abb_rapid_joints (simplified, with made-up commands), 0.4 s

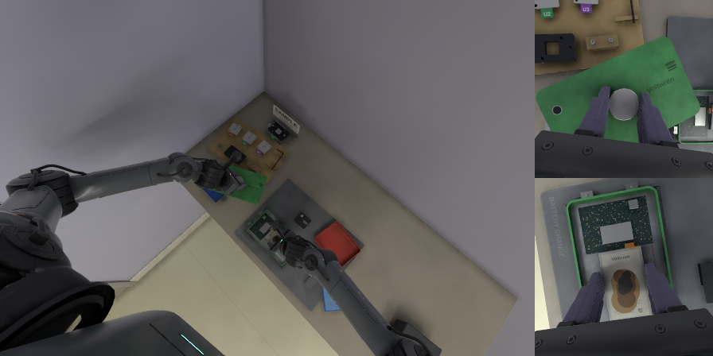R joints 31 11 -89 67 -26 -28 -148, 329 74 29, 11 40 -91, 99 -16 5, 54. L joints 1 51 -37 97 -29 -36 -118, 409 304 123, 39 -12 -91, -30 -95 -1, 37. Torso joints 756. Base. Camera 206 32 983, 30 21 -93, 57 -82 0
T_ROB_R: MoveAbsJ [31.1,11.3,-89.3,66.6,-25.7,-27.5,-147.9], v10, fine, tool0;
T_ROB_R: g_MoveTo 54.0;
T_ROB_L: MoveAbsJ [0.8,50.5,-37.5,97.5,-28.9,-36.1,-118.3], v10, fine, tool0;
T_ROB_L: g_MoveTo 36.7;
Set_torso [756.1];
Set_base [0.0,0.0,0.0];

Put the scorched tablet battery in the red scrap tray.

T_ROB_R: MoveAbsJ [31.5,10.9,-87.7,65.7,-29.2,-26.0,-146.2], v20, fine, tool0;
T_ROB_R: g_MoveTo 42.1;
T_ROB_L: g_MoveTo 26.8;
